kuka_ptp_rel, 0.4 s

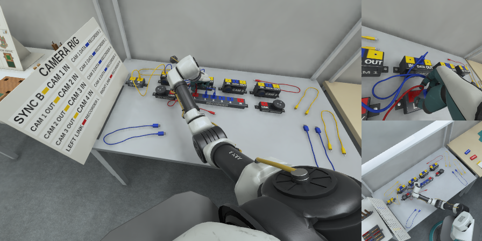R joints 41 12 66 -25 -85 65, 596 -427 848, 6 -1 -100, 31 -95 3, 11, tips 15 28 124, 15 65 126, 6 43 74, -10 40 66, -21 39 59. Torso joints 311. Base. Head -29 50. Camera 89 -41 1403, 52 -31 -80, -48 -88 3

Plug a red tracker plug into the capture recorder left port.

PTP_REL {A1 0.69, A2 0.33, A3 -0.73, A4 1.09, A5 0.08, A6 -3.50}
GRIP(9.1)
SET_thumb({thumb_x -0.4, thumb_y 3.1, thumb_z -0.1})
SET_index({index_x 0.0, index_y -2.7, index_z 0.0})
